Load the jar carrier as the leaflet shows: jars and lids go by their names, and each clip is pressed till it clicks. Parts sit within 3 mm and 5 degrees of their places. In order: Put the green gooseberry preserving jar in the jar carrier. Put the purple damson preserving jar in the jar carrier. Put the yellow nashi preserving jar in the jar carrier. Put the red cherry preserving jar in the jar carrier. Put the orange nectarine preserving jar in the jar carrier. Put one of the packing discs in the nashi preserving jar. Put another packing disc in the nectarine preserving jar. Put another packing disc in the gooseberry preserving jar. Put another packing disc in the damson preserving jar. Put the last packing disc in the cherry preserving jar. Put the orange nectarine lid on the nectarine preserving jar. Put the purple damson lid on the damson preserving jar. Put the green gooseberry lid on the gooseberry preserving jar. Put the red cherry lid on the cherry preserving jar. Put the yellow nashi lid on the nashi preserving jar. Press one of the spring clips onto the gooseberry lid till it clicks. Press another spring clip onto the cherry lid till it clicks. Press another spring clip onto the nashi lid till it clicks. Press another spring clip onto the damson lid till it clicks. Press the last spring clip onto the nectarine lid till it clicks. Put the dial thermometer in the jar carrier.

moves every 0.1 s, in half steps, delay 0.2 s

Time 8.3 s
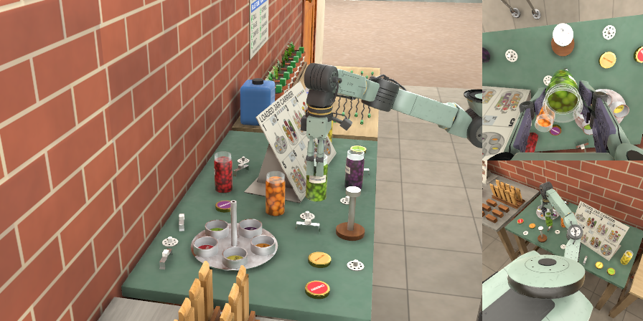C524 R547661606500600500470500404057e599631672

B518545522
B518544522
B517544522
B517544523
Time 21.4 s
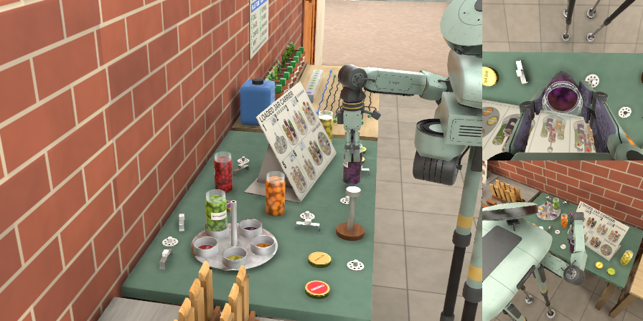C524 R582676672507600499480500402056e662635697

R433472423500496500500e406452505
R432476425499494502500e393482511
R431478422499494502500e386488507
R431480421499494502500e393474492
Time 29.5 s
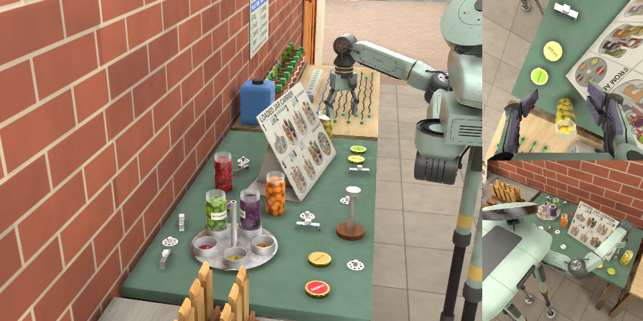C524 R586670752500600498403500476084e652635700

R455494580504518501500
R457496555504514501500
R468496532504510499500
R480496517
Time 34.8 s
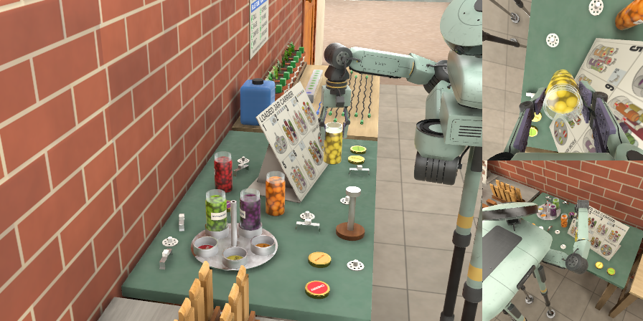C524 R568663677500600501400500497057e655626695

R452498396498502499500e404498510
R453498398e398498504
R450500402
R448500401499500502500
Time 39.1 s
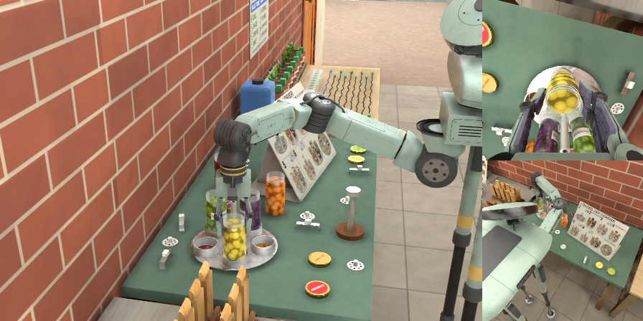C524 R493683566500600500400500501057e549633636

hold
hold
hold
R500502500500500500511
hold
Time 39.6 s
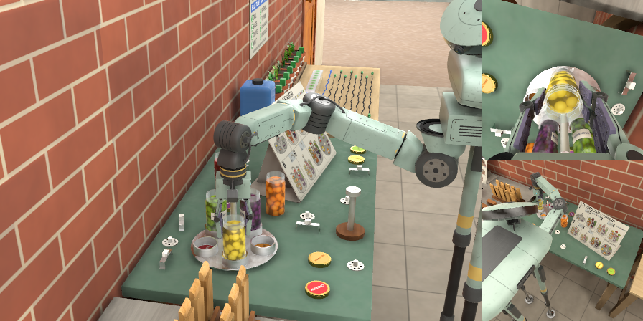C524 R493684566500600500400500501057e549633636

hold
hold
hold
hold
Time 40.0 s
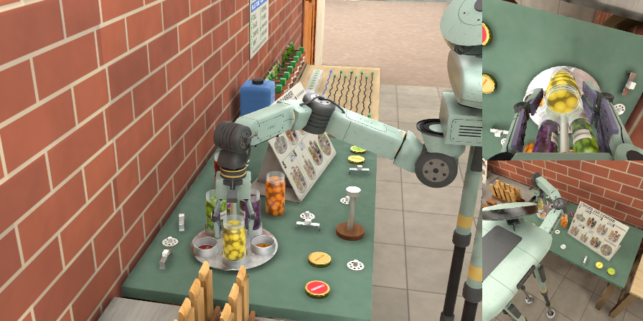C524 R493684566500600500400500501068e549633636

R500488500
R500466500
R500442506
R499422515
R496424539500498500516
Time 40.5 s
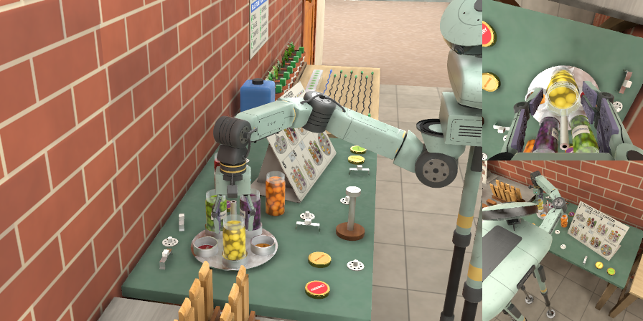C524 R493679566500600500400500501068e549631636

R491440571
R488462595
R487476603501498498500
R489486604
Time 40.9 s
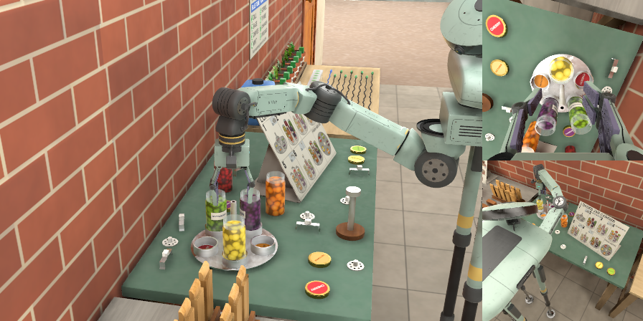C524 R492665577499600500400499500075e552625638

R489494604
R487500603
R486506605500498500500
R489510604
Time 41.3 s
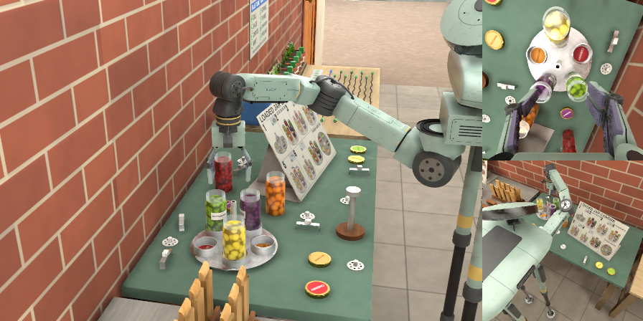C524 R489662599500600500400500499084e558624651

R488512606502498501500
R488512606
R488512606
R488512606500498500500
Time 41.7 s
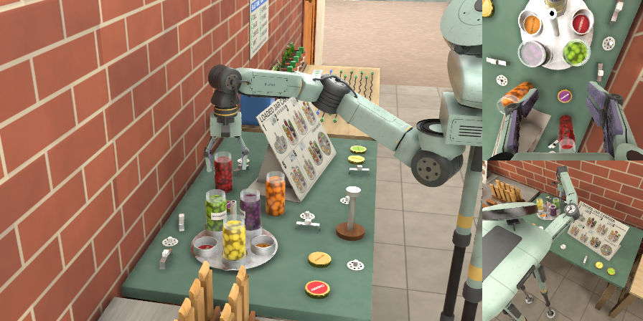C524 R486665625500600500400500497084e564627664

R489512604
R491512604
R490508606
R489506604502498501500
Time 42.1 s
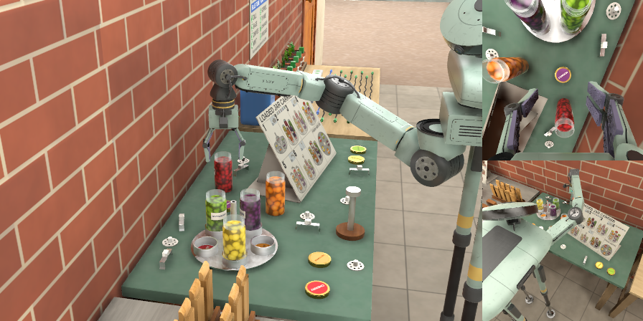C524 R484667647500600499400500496084e568630671

R491506598
R493506584
R495504561
R496502539
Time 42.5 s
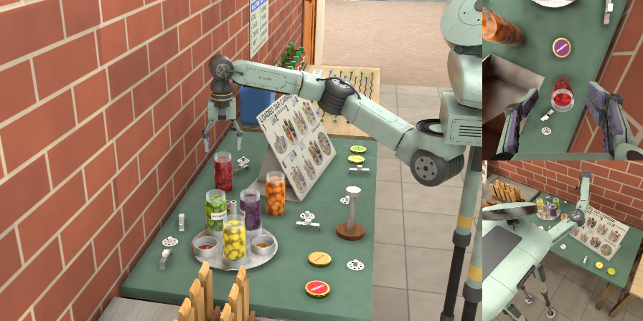C524 R482668666500600499400500496084e569631673

R498500520502498501500
hold
R499498502
hold
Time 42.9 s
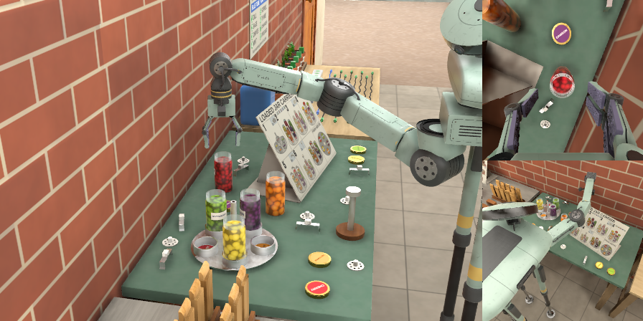C524 R481669674500600500400500495084e568632673

R500500500
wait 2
Re499494497
Re502480494
Re505470491
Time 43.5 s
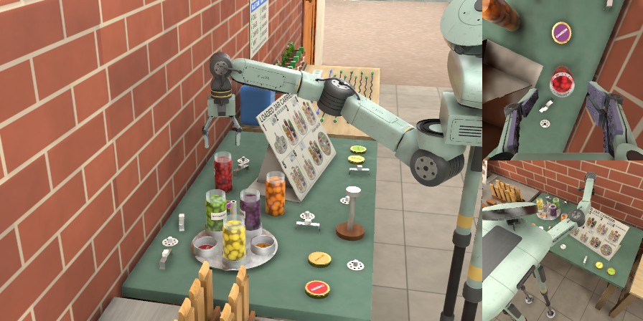C524 R481669674500600500400500495084e568632673

Re506468489
Re504472489
hold
hold
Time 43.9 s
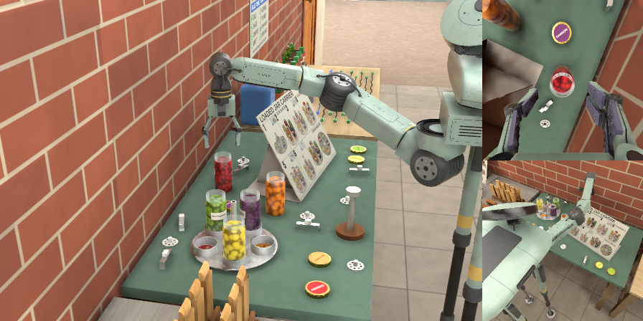C524 R481669674500600500400500495084e570627671

hold
R500520500
R501538498
R503550499
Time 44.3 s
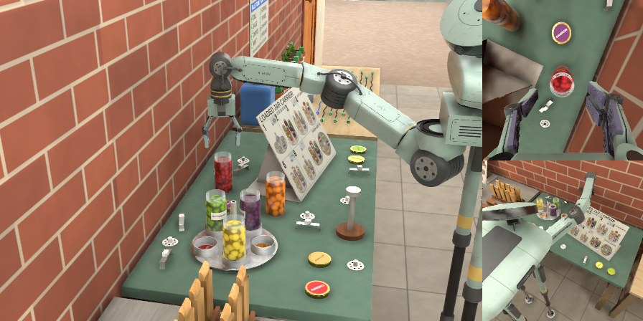C524 R481669674500600500400500495084e570626671

R500552500498502499486
R500548500
R500544500500500500500
R500530500
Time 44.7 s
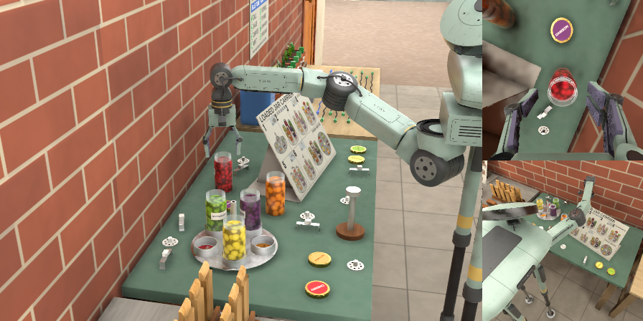C524 R481678674500600500400500495083e571629674

R500520500
R500510500
R500504500
hold
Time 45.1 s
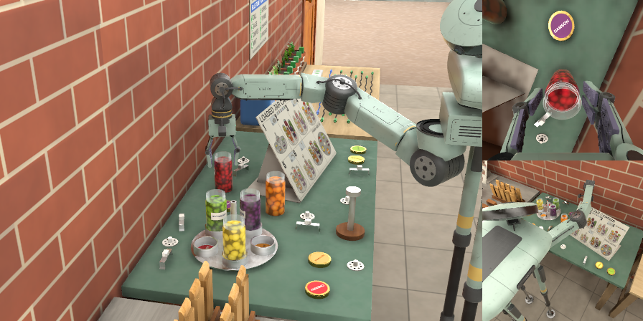C524 R481685674500600500400500495070e572631676

R500498500500500500477
hold
hold
hold
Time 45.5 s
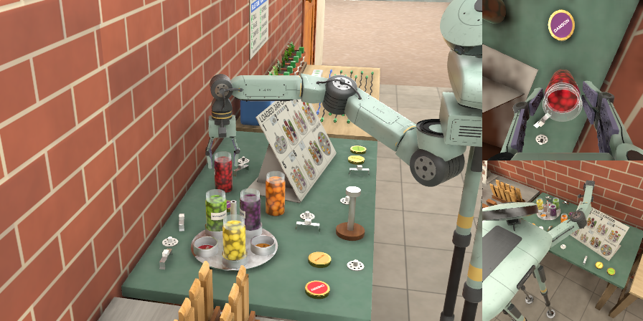C524 R481686674500600500400500495066e572632676

hold
hold
hold
hold
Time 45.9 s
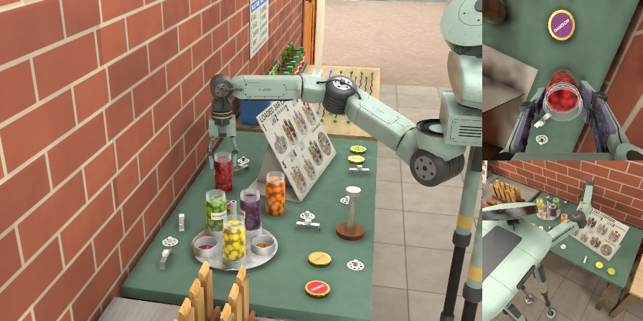C524 R482685674500600500400500495057e572632676

R501478498
R499452496e499474485
R503424484
R508406469
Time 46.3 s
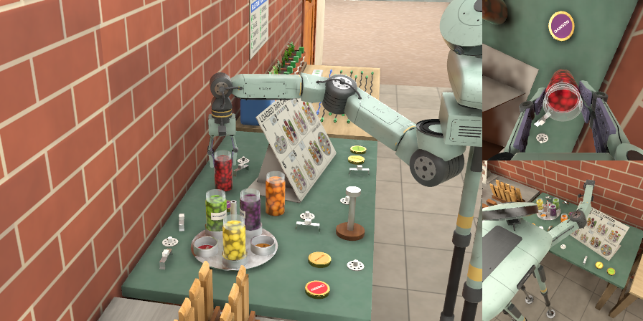C524 R481683674500600500400500495056e572631676

R512410449
R516418432500502500500
R517432417e502474482
R517440409e496480480
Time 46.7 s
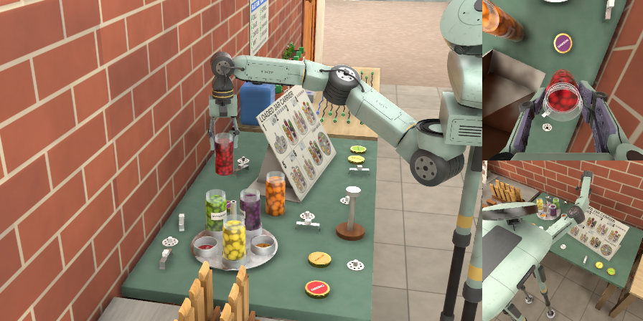C524 R483665665500600500400500495056e572622671

R514452406e490488478
R512458401500502500500e485492474
R509464396
R507468397500502500500
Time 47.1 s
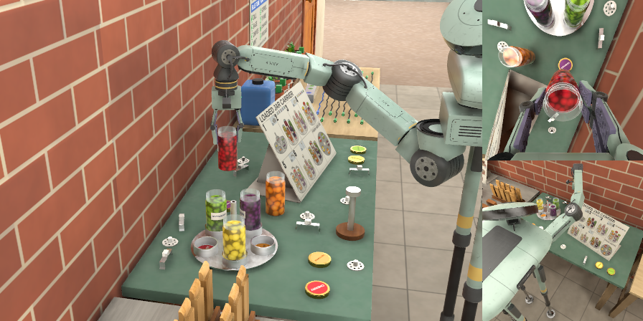C524 R487653646500600500400500496056e572618666

R500472397498502499500
R495474393498502499500
R489476393
R484480394500502500500
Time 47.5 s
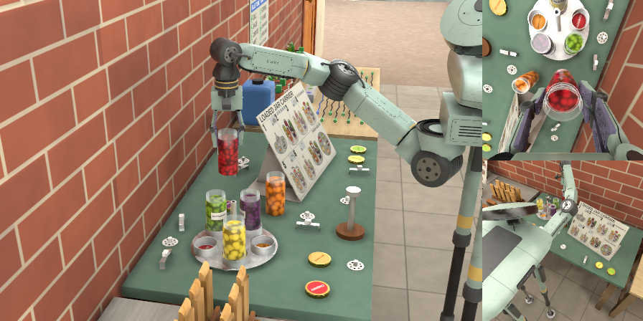C524 R487646620500600500400500498056e566615655

R477486396
R472492398
R470506400499502502500
R465520400
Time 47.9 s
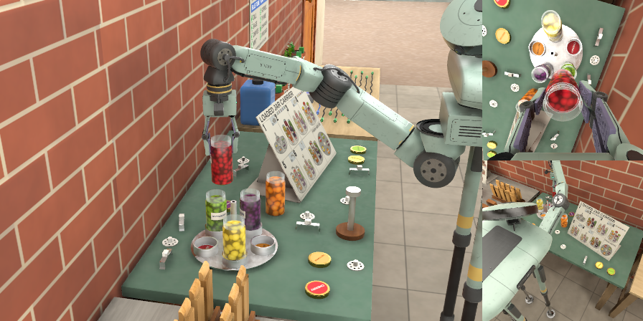C524 R483644601501600500400501499056e559615641

R464544419
R467566434
R474584464500502500500
R483588488
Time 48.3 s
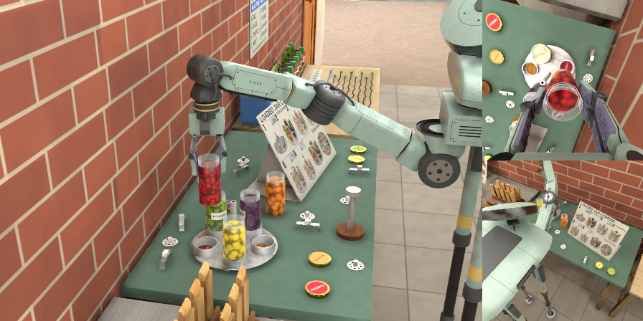C524 R475653579500600500400500500056e551622618

R492576504
R499554510
R501526509
R501510504
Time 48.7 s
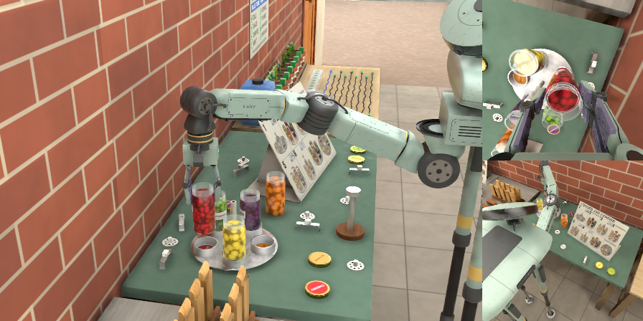C524 R473668578500600500400500501056e549627622

hold
hold
hold
hold
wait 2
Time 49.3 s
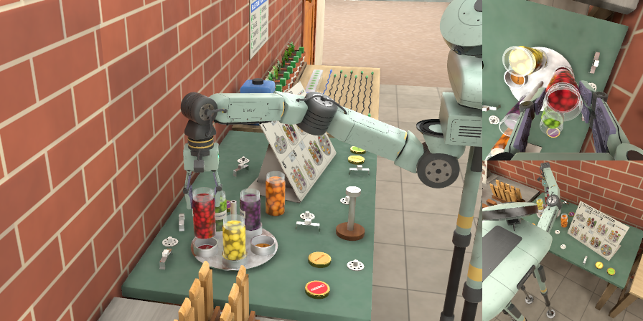C524 R473671579501600500400501501056e548629625

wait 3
R502508501
R504520501
R502526501
R500526500
R500526500
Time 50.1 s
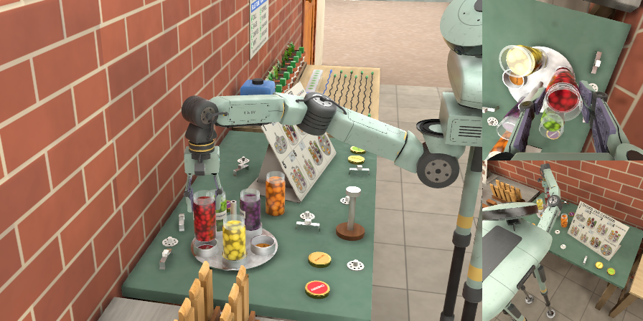C524 R474674579500600500400500501056e548630627

R500526500
R500524500
R502520501
R502516501
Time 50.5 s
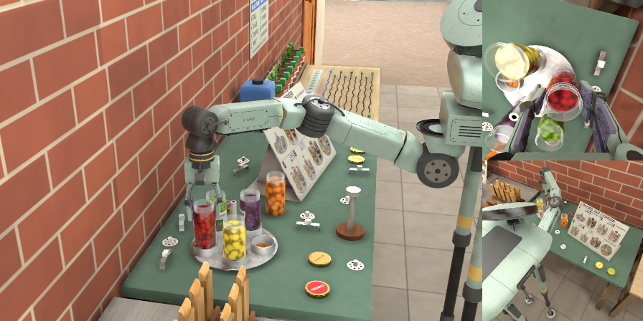C524 R473680579500600500400500501056e548632629

R500512500
R500506500
hold
hold
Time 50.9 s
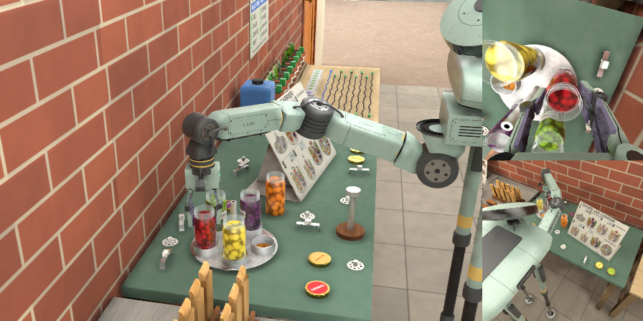C524 R473683579500600500400500501056e547634630

R500500500500500500500
hold
hold
R500502500500500500511
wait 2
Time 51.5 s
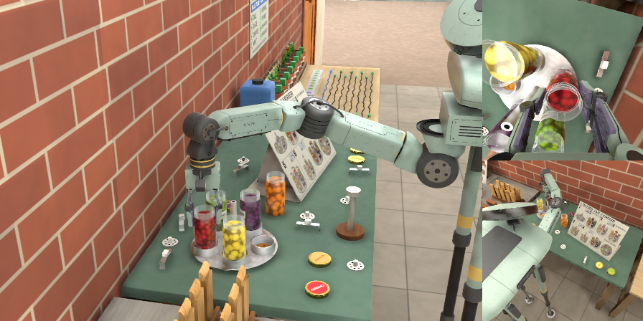C524 R474683579500600500400500501056e547634630

hold
hold
hold
R500488500
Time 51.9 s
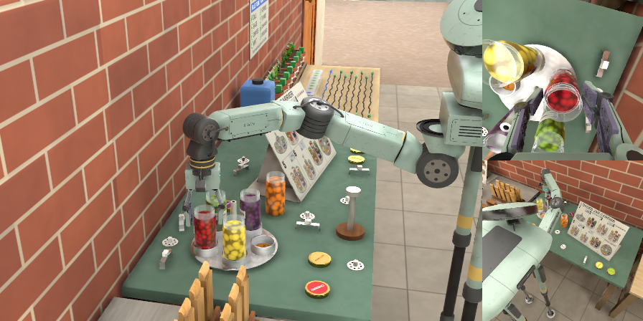C524 R473684579500600500400500501068e547634630

R500466500
R503440503
R510420509e514458490
R525422527500504500516
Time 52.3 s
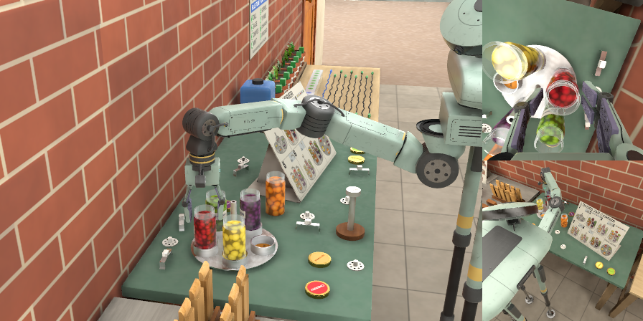C524 R473679579500600500400500501068e548633630

R547442549500506500500
R564464569500508500500
R569484578501508498500e543488607
R572498583501508498500e547500608
